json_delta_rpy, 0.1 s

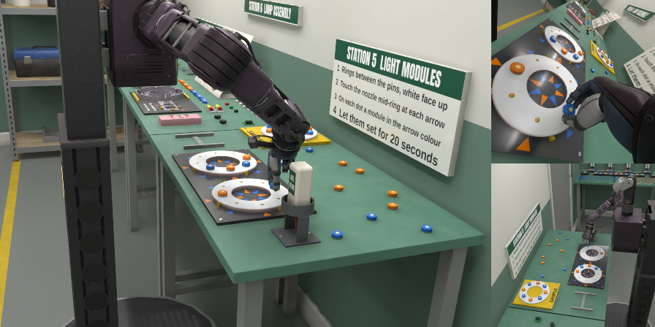R 302 -270 837, 1 0 -100, 27 96 0, 17, tips 13 25 104, 20 54 105, 5 55 105, -9 35 47, -18 35 43. Base. Camera -170 -1339 1303, 33 88 -34, 94 -34 4

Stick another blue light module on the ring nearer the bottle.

{"arm": {"position": {"x": -22.1, "y": 0.1, "z": -0.9}, "rotation": {"roll": 0.0, "pitch": 0.2, "yaw": -1.3}, "grip": 0.03}}
